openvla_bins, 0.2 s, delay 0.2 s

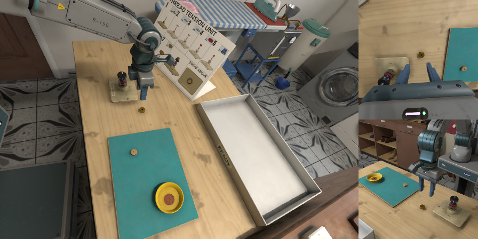R -143 -104 637, -23 55 80, 35 82 -46, 44. Camera 598, 23 -55 -81

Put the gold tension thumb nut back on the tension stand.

125 137 140 128 128 128 102
